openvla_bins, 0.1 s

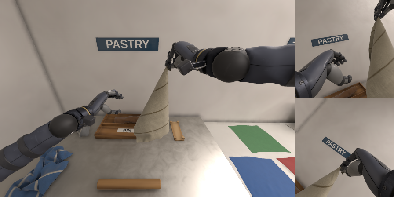R 81 -131 440, -32 20 92, -25 -96 12, 0, tips 15 40 125, 20 49 125, 8 48 126, -12 47 122, -27 49 110. L -131 26 529, 60 22 77, -5 97 -24, 50, tips 15 -15 124, 21 -79 125, 4 -79 125, -13 -80 122, -28 -82 110. Base. Head 0 29. Camera 1507, 0 -88 -48

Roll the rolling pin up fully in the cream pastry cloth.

128 128 128 128 128 128 0 128 128 128 128 128 128 128 128 128 128 128 128 128 128 128 126 131 129 124 131 122 132 128 128 128 128 128 128 128 128 128 128 128 128 128 128 128 128 128 128 128 128
